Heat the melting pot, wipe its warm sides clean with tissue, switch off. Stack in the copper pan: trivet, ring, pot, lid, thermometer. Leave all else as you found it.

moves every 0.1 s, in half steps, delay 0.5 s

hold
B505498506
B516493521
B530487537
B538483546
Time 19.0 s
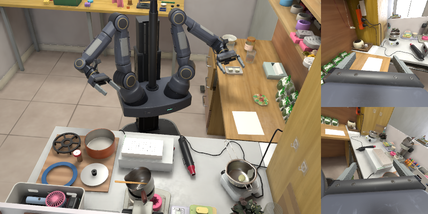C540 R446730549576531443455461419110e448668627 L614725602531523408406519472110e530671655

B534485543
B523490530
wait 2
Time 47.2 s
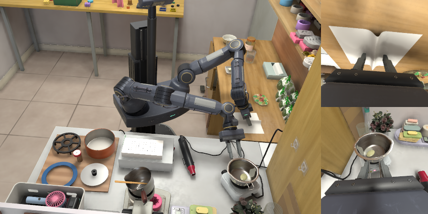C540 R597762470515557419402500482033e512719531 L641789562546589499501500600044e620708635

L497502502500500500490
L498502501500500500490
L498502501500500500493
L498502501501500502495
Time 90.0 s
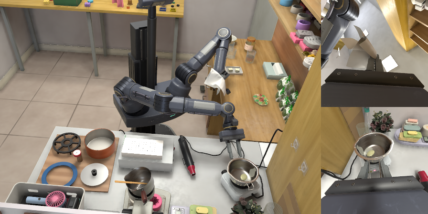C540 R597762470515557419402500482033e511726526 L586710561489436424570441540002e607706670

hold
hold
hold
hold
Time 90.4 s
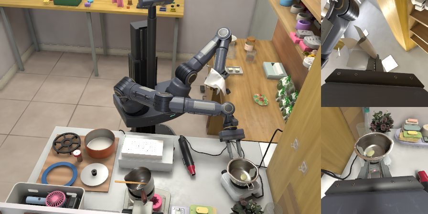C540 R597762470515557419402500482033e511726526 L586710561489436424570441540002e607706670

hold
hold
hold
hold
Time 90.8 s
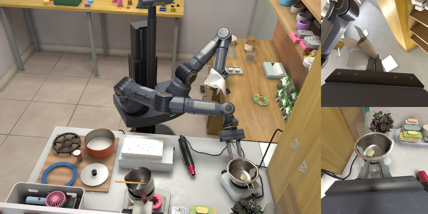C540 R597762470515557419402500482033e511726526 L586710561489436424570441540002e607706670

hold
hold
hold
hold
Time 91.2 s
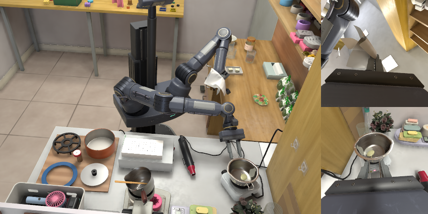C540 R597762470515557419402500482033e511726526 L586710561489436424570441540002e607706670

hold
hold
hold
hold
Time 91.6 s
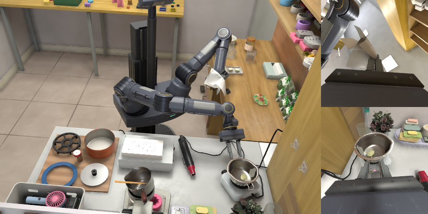C540 R597762470515557419402500482033e511726526 L586710561489436424570441540002e607706670

hold
hold
hold
hold
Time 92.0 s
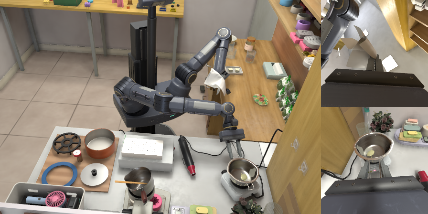C540 R597762470515557419402500482033e511726526 L586710561489436424570441540002e607706670

hold
hold
hold
hold
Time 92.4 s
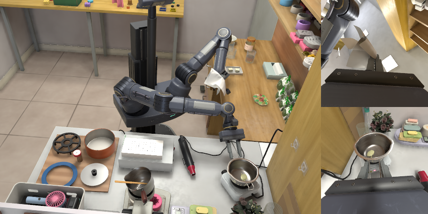C540 R597762470515557419402500482033e511726526 L586710561489436424570441540002e607706670

hold
hold
hold
hold
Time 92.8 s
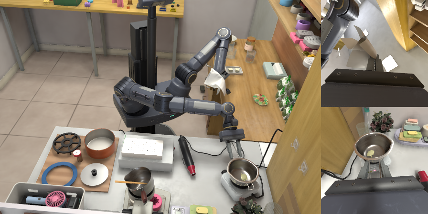C540 R597762470515557419402500482033e511726526 L586710561489436424570441540002e607706670

hold
hold
hold
hold
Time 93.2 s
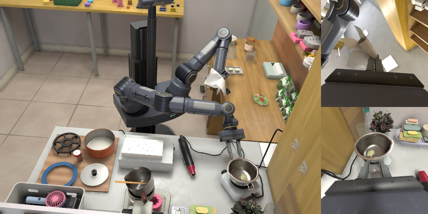C540 R597762470515557419402500482033e511726526 L586710561489436424570441540002e607706670

hold
hold
hold
hold
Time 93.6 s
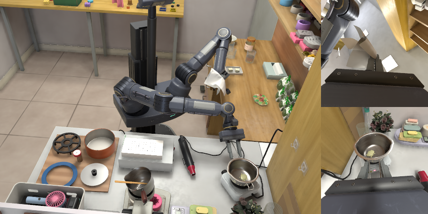C540 R597762470515557419402500482033e511726526 L586710561489436424570441540002e607706670

hold
hold
hold
hold
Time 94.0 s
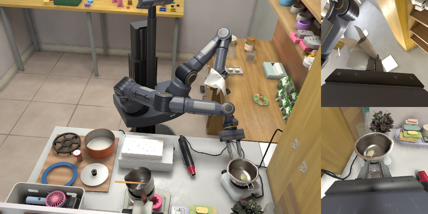C540 R597762470515557419402500482033e511726526 L586710561489436424570441540002e607706670

hold
hold
hold
hold
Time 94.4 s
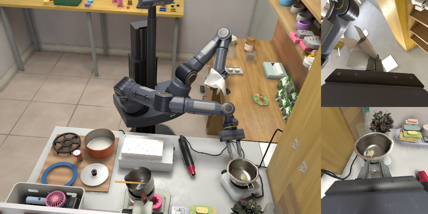C540 R597762470515557419402500482033e511726526 L586710561489436424570441540002e607706670

hold
hold
hold
hold
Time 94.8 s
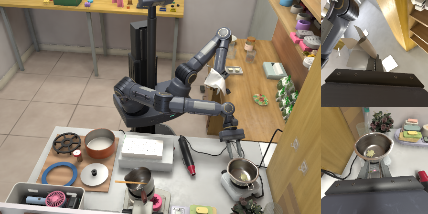C540 R597762470515557419402500482033e511726526 L586710561489436424570441540002e607706670

hold
hold
hold
hold
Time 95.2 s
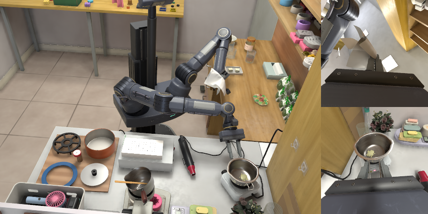C540 R597762470515557419402500482033e511726526 L586710561489436424570441540002e607706670

hold
hold
hold
hold
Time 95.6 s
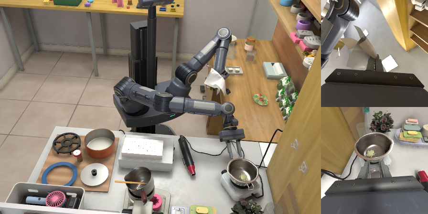C540 R597762470515557419402500482033e511726526 L586710561489436424570441540002e607706670

hold
hold
hold
hold
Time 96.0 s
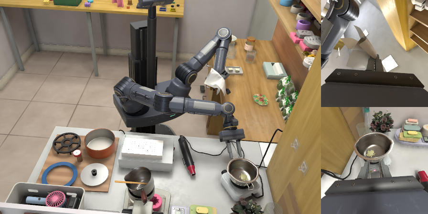C540 R597762470515557419402500482033e511726526 L586710561489436424570441540002e607706670

hold
hold
hold
hold
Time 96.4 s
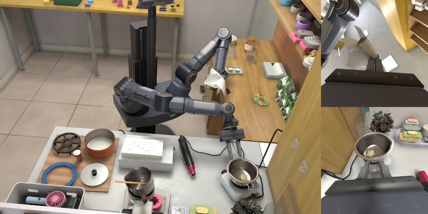C540 R597762470515557419402500482033e511726526 L586710561489436424570441540002e607706670

hold
hold
hold
hold
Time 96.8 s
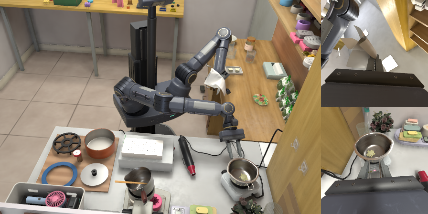C540 R597762470515557419402500482033e511726526 L586710561489436424570441540002e607706670

hold
hold
hold
hold
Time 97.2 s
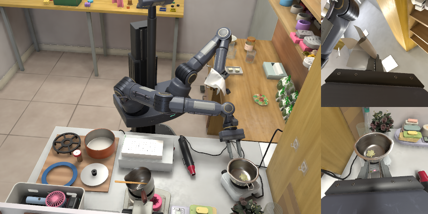C540 R597762470515557419402500482033e511726526 L586710561489436424570441540002e607706670

hold
hold
hold
hold
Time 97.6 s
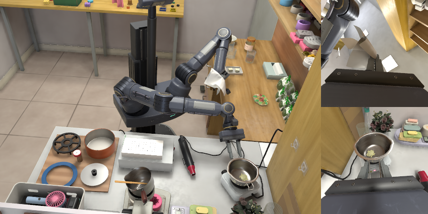C540 R597762470515557419402500482033e511726526 L586710561489436424570441540002e607706670

hold
hold
R498494501
R498486501
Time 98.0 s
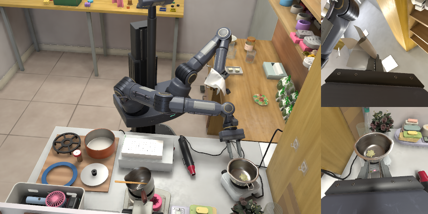C540 R597762470515557419402500482033e511726526 L586710561489436424570441540002e607706670

R497468502
R493452508
R486438518500496500500
R479430528500494500500
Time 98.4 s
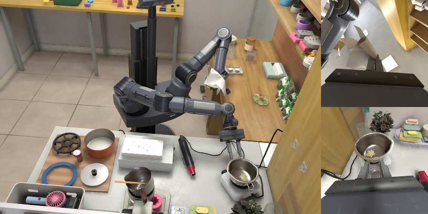C540 R597762470515557420402500482033e511726526 L586710561489436424570441540002e607706670

R470428543500492497500
R466430558500488497500
R462432569500484500500
R463438573500482500500
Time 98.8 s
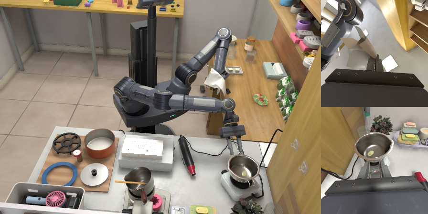C540 R597755471515558420402500481033e510723527 L586710561489436424570441540002e607706670

R466440578499480498500
R469440581499478498500
R469440586499478498500
R471444584499478498500e456468505
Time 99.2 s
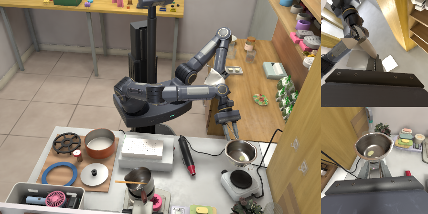C540 R591739481522558422404501473033e501712525 L586710561489436424570441540002e607706670

R472444586499476498500
R471444584497476500500
R470444583493476500500 L497496500
R470444580490476500500 L496494495
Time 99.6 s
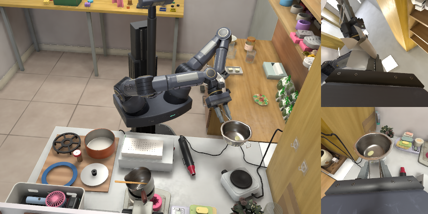C540 R584726499535557426409502458033e488701526 L586710561489436424570441540002e607706670

R471446577486476501500 L495488486
R471446577478478501500e470474523 L494480479
R472448569473480500500e474476522 L494476472500500503500
R474450562473480500500 L494474469
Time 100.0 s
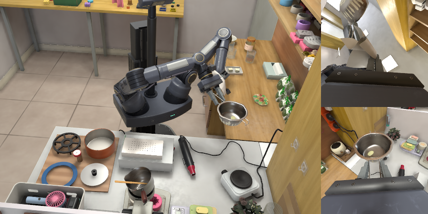C540 R578714517548556432418501443033e479694528 L586710561489436424570441540002e607706670

R479458551474484499500 L494478475500500500500
R483468543477486500500 L494486482
R487478530483490500500 L495492494
R490484517490496500500 L497496500
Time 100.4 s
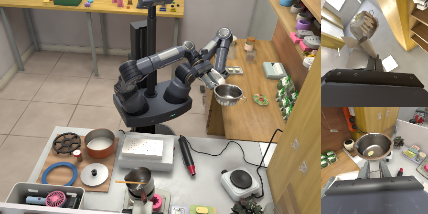C540 R572703534559548435429492430033e471687533 L586707557489436424570441540002e607705668

R494490509494498499500
hold
hold
R496498501
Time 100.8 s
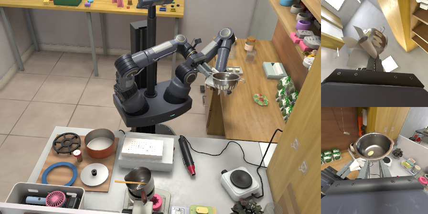C540 R568695545567535435438477425033e465682538 L585703552489436424571441540002e609703662

hold
hold
L496500501
hold
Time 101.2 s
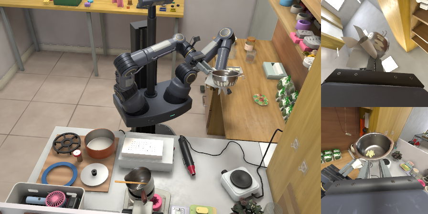C540 R568694546568534434439475425033e465681539 L585703552489436424571441540002e609703662

hold
hold
hold
L497496502
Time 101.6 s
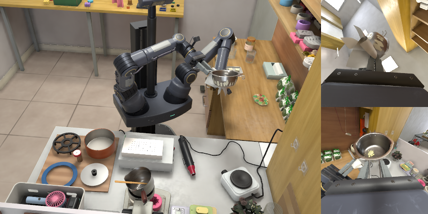C540 R567694546568534434439475425033e464681539 L585703552489436424571441540002e609703662

L497494500
L495492496502500499500
L494488495
L495486494502500499500
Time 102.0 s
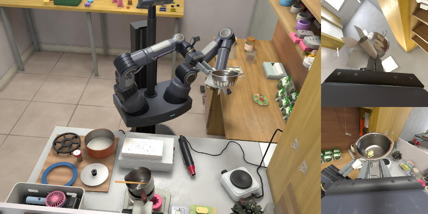C540 R567694546567534434439475425033e464681539 L585703552489436424571442540002e609703662

L497488492
R497496502 L496488491502498499500
L496488491
R494496502 L494488492502500499500
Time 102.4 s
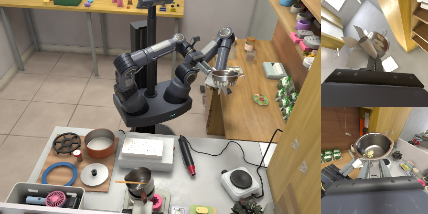C540 R567694546567534434439475425033e465681539 L585702551489436424571441539002e608701662

R492496503501498502500 L495488494502502496500
R490496503501494504500 L495490496502504493500
R487494502500492507500 L497494500500506490500
R484492505501490512500 L495496504499508486500
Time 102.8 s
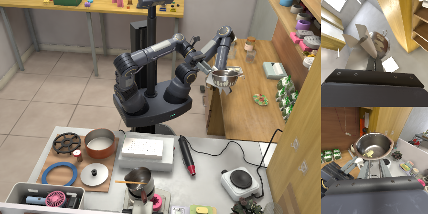C540 R567694546567534434439475425033e465681539 L584700549489437423570440539002e607699661

R482490506504486515500 L495496506500510483500
R480490507504484515500 L496494508500512480500
R480488507504484515500 L496494508497512480500
R480488507505484514500e488512484 L496496508496512481500
